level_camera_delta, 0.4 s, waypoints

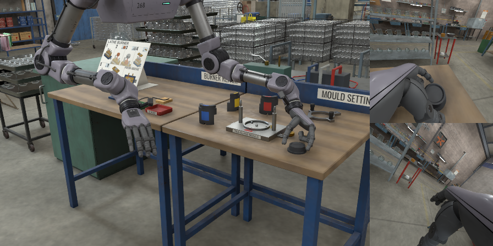R -137 460 1054, 11 95 -28, 37 -30 -88, 96, tips 15 -12 123, 26 105 124, 5 106 125, -16 106 122, -40 102 103. L 379 531 1226, -41 78 -46, -81 -8 59, 49, tips 15 -2 125, 24 -90 125, 5 -43 75, -11 -40 67, -27 -38 60. Base. Camera 552, -1 33 94, 100 4 0

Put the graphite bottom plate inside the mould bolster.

R500500500 L500501500500500500495t500496500i499507500m500500500r500501500l500501500 B500500500
